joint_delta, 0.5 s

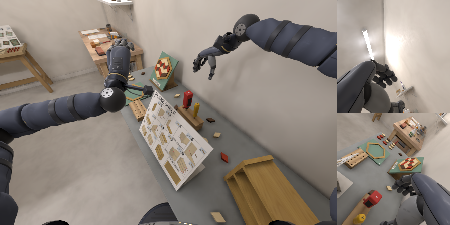R joints 111 38 -105 77 109 -55 -2, 654 -161 379, 0 2 -100, 78 63 1, 73, tips 15 3 124, 21 91 125, 4 90 125, -12 91 122, -27 91 109. L joints 78 48 -81 125 -23 -75 90, 615 146 471, 94 -1 -34, -34 0 -94, 42, tips 15 -19 124, 21 -75 125, 4 -75 125, -13 -75 121, -28 -77 110. Torso joints 779. Base. Head 0 47. Camera 130 0 670, 68 0 -73, 0 -100 0

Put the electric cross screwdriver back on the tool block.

R552510471536483486571499t501500500i500499500m500500500r500500500l500501500 L500500500500500499500500t500500500i500500500m500500500r500500500l500500500 B500500500
